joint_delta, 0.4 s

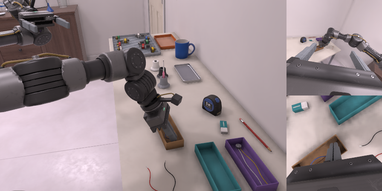R joints 98 13 -116 44 -66 -1 -25, 773 -298 29, 40 -23 -89, -50 -87 0, 1. L joints 77 34 -32 136 -65 -18 -53, 476 42 345, 48 -87 -13, -86 -49 14, 110. Torso joints 588. Camera 513 -847 555, 25 82 -52, 94 -33 -6

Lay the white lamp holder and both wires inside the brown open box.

R496499500501503497502499
